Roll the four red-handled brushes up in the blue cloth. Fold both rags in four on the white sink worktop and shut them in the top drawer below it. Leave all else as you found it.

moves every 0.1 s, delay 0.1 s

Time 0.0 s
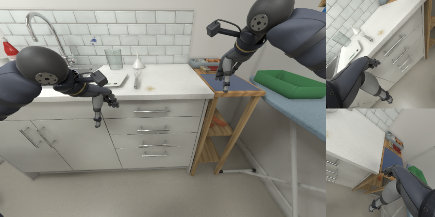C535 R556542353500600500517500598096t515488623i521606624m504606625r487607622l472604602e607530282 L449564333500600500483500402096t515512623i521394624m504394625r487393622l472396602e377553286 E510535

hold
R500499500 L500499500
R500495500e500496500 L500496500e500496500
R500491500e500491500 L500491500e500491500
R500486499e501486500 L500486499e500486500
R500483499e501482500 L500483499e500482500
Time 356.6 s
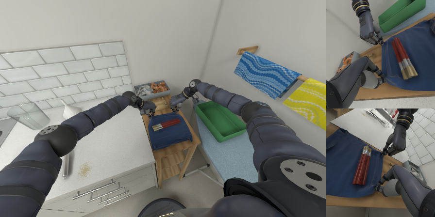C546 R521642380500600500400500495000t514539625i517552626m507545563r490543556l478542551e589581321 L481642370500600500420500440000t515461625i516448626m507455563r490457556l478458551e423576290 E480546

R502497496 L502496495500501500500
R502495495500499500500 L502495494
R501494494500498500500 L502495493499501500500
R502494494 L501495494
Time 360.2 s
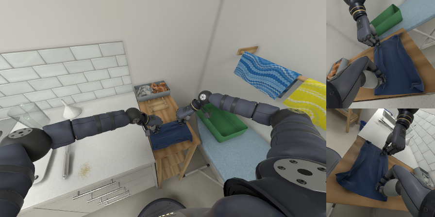C546 R529644356500600500400500491000t514539625i517552626m507545563r490543556l478542551e608577309 L491644343500600500418500443000t515461625i516448626m507455563r490457556l478458551e409573285 E480546

hold
hold
hold
hold
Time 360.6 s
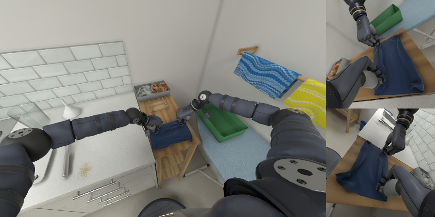C546 R530644356500600500400500491000t514539625i517552626m507545563r490543556l478542551e608577309 L491644343500600500418500443000t515461625i516448626m507455563r490457556l478458551e409573285 E480546

hold
hold
R500501499 L500501499
R501500497 L500501498
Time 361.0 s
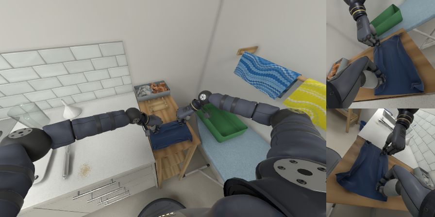C546 R530644356500600500400500491000t514539625i517552626m507545563r490543556l478542551e608577308 L491644342500600500418500443000t515461625i516448626m507455563r490457556l478458551e409573285 E480546

R502500496501501500500 L501500496
R502500496 L501500495500501500500
R501501495 L501502496t502476491i504523490
R500502496 L501503497
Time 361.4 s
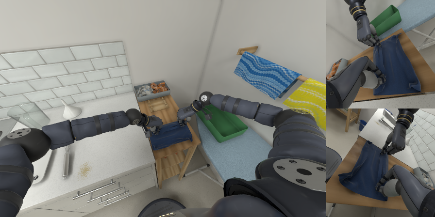C546 R530644354500600501400500492000t514539625i517552626m507545563r490543556l478542551e609577307 L491644341500600500418500443000t515461625i517448626m507455563r490457556l478458551e408573284 E480546

R501503497 L501503497t502475490
R501502498 L501503497t502474490i504523489
Li504524489
R500500499 Lt502474489
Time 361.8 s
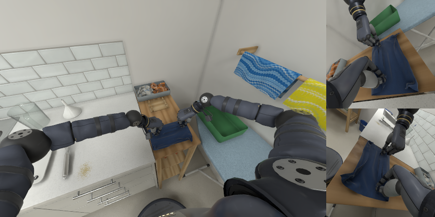C546 R531645353500600501400500492000t514539625i517552626m507545563r490543556l478542551e610577306 L492645340500600500418500443000t515461625i517448626m507455563r490457556l478458551e408574284 E480546

Lt503474489
Lt503473489i505526488
hold
Rt503525490i504476489 Lt503474489i505525488
Rt502514494i502487494m500499503r500499502l501499502 Lt502485494i503514494m500501503r500502502l501501502
Rt501498498i500504499m500499506r500498506l501499503 Lt501502498i500497499m500501506r500502504l501501503
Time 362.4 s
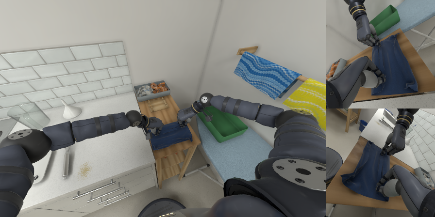C546 R531645353500600500400500492000t515539625i517552626m507545563r490543556l478542551e610577306 L492645340500600500418500443000t515461625i516447626m507455563r490457556l478458551e408574284 E480546

Rt500489499i498514500m500498508r500497509l501498507 Lt500511499i498488499m500502508r500502509l501502507
Rt501488500i499515500 Lt499513499i497486499m500501508
Ri499511500m500500502r500499505l500499504 Lt499510500i498489500m500500506l500501504
Rt500497500i499503500m499500502r500500502 Lt500504500i499496500m500500502r500500502l500500502
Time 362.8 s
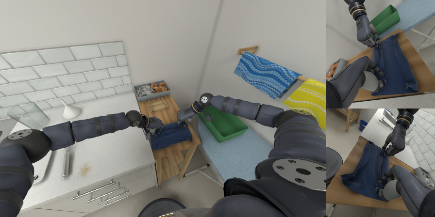C546 R531645353500600500400500492010t515529624i515565625m507543571r490540565l479539558e610577306 L491645340500600500418500443009t515471624i515436625m507457573r490459565l479461558e408574284 E480546

Rl500500501 Lm500499501l500500501
Ri500499500m500500502
Rm500501502 Lt500499500
hold
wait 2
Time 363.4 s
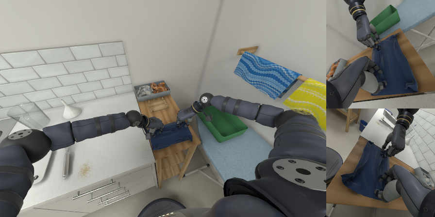C546 R531645353500600500400500492012t515528624i515566625m506544574r490540566l479539559e610577306 L492645340500600500418500443012t515472624i515434625m507456574r490459566l479461559e408574284 E480546

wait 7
R501494498t500496500i500504500 L500494498t500504500i500496500
R503487496 L500487496
R504483494500501500500 L499484493
R505484490500502500500 L499485489500499500500
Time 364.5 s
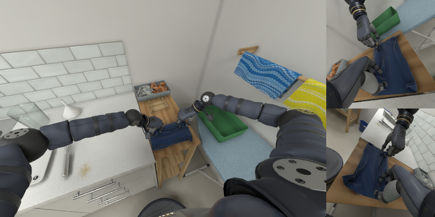C546 R531642352500600500400500492017t515524624i515569625m506544574r490540566l479539559e611575305 L492642338500600500418500443017t515475624i515430625m507456575r490459566l479461559e407572284 E480546

R508488485500505500500 L499487484500498500500e490489497
R510491480499508500500 L499490479500497500500
R511493476499510500500 L498492476500497501500
R511494475500510500500 L498494475500497501500
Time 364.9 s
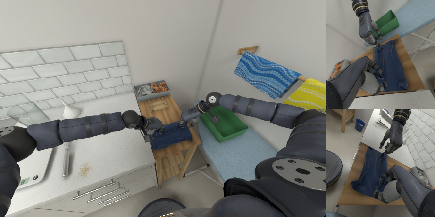C546 R535637345500600500400500501018t515524624i515570625m506544574r490540566l479539559e617570300 L491637331500600500420500441018t515476624i515430625m507456575r490459566l479461559e403568282 E480546

R509495477500509500500 L498495477500497500500
R508496480499507500500 L498496479499497500500
R508496483499506500500 L498496482499497500500
R507497486500506500500 L499497485
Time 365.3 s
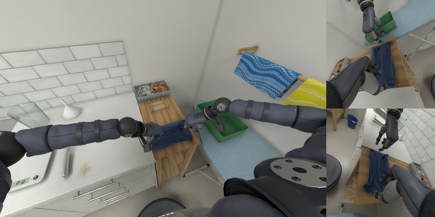C546 R539635336500600500401500513018t515524624i515570625m506544574r490540566l479539559e624563293 L490635322500600500422500437018t515476624i515430625m507456575r490459566l479461559e398569279 E480546

R504498491 L499498491500499500500
hold
L500500500
hold
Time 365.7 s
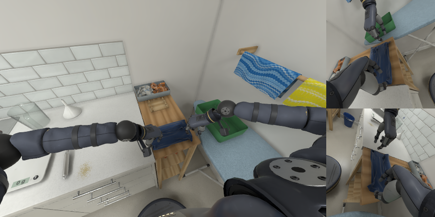C546 R541634333500600500402500517018t515524624i515570625m506544574r490540566l479539559e626559289 L490634318500600500423500436018t515476624i515430625m507456575r490459566l479461559e397569278 E480546

hold
R500500500
R500501499500499500500 L500501500
R499502499500496500500 L500503501499502501500
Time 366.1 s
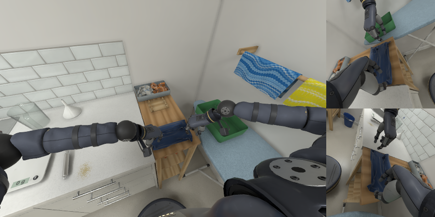C546 R540634333500600500401500517018t515524624i515570625m506544574r490540566l479539559e626559289 L490634318500600500423500436018t515476624i515430625m507456575r490459566l479461559e397569278 E480546

R499504499500493500500 L500505501499503502500
R499504499500491500500 L500505502499504502500
R499505498500490500500 L500506502498504502500
R498505498500489500500 L500507502498504502500e505494505
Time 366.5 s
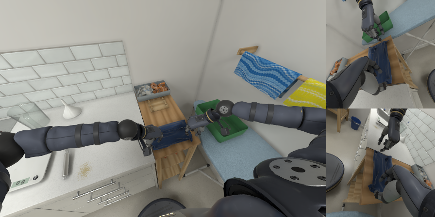C546 R540636332500600500400500506018t515524624i515570625m506544574r490540566l479539559e625561290 L490636319497600498421497439018t515476624i515430625m507456575r490459566l479461559e398569279 E480546

R498506498500489500500 L500507501498505502500
R498506498500488500500 L500508502498505502500
R498507497500487500500 L500508502499505502500
R498507498500487500500 L500508501499503502500
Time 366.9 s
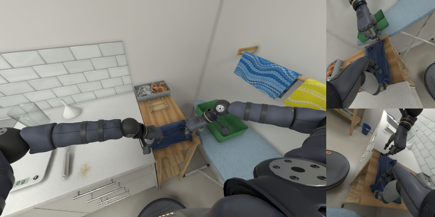C546 R539638331500600500401500489018t515524624i515570625m506544574r490540566l479539559e623564293 L490640320494600496417492445018t515476624i515430625m507456575r490459566l479461559e400567281 E480546

R498507498500489500500 L500508500
R499508499500493500500 L500509499500501500500
R499509499500496500500 L500508499
R500510499 L500507500500500500500
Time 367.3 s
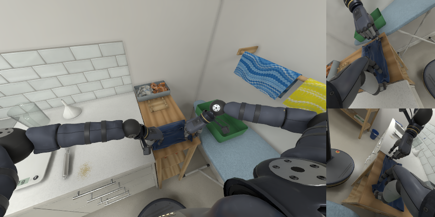C546 R539642331500600500403500475018t515524624i515570625m506544574r490540566l479539559e621567295 L490643320492600495415491448018t515476624i515430625m507456575r490459566l479461559e402569282 E480546

R500509499 L500506500
R500508500 L500505500
R500506500 L500503500
hold
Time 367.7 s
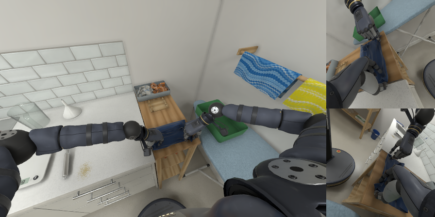C546 R539646331500600500403500474018t515524624i515570625m506544574r490540566l479539559e620569296 L490646320492600495415491447018t515476624i515430625m507456575r490459566l479461559e402571281 E480546

hold
hold
R500500500t500504500i499496500 L500500499500502499500t500496500i500503500
L501500499501504499500
R499500500t500504500i500496500 L501501499501503499500t500496500i500503500
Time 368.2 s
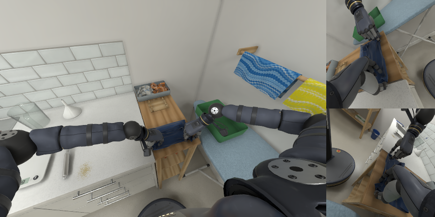C546 R539646331500600500403500474015t515526624i515568625m506544574r490540566l479539559e620570296 L490646320493600496414492449015t515474624i515431625m507456575r490459566l479461559e402571281 E480546

Rt500504500i500495500 L502500498t500497500i500503500
Ri500495500 L501500499500500499500t500497500i500503500
Rt500503500i500495500 L501500500t500497500i500503500
R499500499t500503500i501495500 L501501500501500499500t500497500i500503500
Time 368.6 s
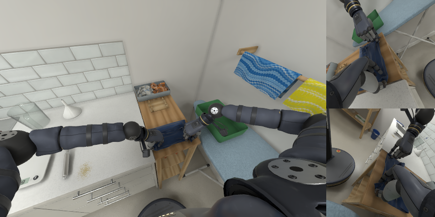C546 R538646331500600500403500474008t515530624i515562626m506544574r490540566l479539559e620570296 L491646320494600497413493451009t515470624i515435625m507456575r490459566l479461559e402571281 E480546

Rt500503500i501495500 L502500500501500498500t500497500i500503500
R499500500t500503500i501495500 L501500500t500497500i500504500
R499500500t500504500i500495500 L501500500t499497500i500504500
Ri500495500 L501500500501500499500t500497500i501504500
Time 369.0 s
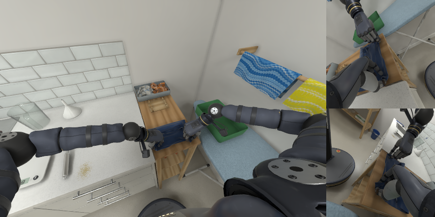C546 R538646331500600500403500474001t515534624i516556626m506544574r490540566l479539559e620570296 L491646320496600497413495451004t515466624i515439625m507456575r490459566l479461559e402572281 E480546

Rt500504500i501494499 L501500500t500497500i501504500
Rt500504500i501494499 Lt500497500i500504500
Rt500504500i501495499 L500500500t500497500i500504500
Rt500505500 Lt500497500i500504500
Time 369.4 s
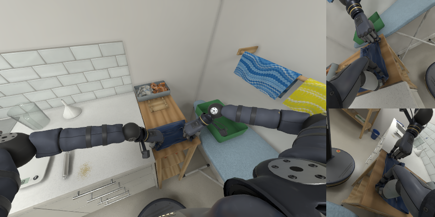C546 R538646330500600500403500474000t515537625i517552626m506544574r490540566l479539559e620570296 L492646320497600498413496451000t515463624i516444625m507456575r490459566l479461559e401572280 E480546

Rt500506500 Lt500496500i501504500
Rt500504499i500498499 Li501505500
Rt501512496i502490496m500500499r500500499 L500500500t500496500i501505499
Rt502520492i503481492m500500497r500500497l500500497 Lt500494500i501506499
